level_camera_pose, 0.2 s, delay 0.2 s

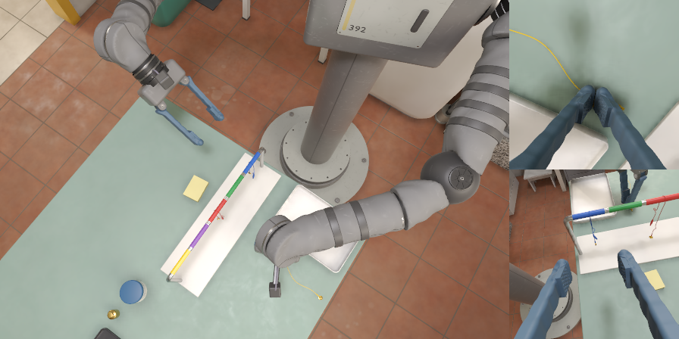R -113 799 344, 62 64 -46, -59 0 -80, 60. L 49 976 77, 0 100 0, -96 0 27, 1. Camera 988, 0 96 29, 100 0 0
R472700336562564454441500420060 L512744269500600500404500527001

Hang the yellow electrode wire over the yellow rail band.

L512738269499600497405500531004
